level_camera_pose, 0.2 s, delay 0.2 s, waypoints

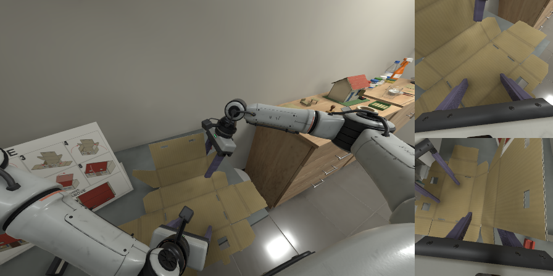R -10 442 352, -39 91 -14, -34 0 94, 70. L -46 520 167, 14 82 55, 97 0 -25, 96. Base. Camera 539, 0 64 77, 100 0 0
R497610338461591486466500594070 L489630292514582555597500475096 B500500500

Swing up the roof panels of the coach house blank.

R499609334462591486465500594012 L488632292514583554597500476096
